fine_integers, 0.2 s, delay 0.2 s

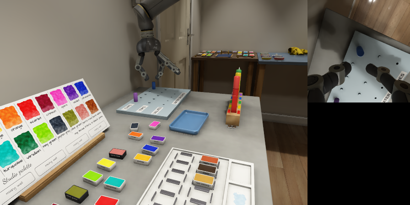R 740 307 86, -4 -6 -100, -50 -86 7, 28, tips 0 -27 176, 30 123 159, 0 24 178, -30 123 159. Base. Camera -135 738 302, 84 -42 -34, -46 -89 -4
74022,30727,8616,29691,-7992,-334,2784,0,-2673,17632,3034,12290,15870,0,2441,17846,-3034,12276,15879,0,0,0

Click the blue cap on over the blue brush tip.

75560,29073,8575,29711,-8682,-311,2796,0,-2648,17624,3034,12493,15685,0,2407,17837,-3034,12495,15669,-1,0,1
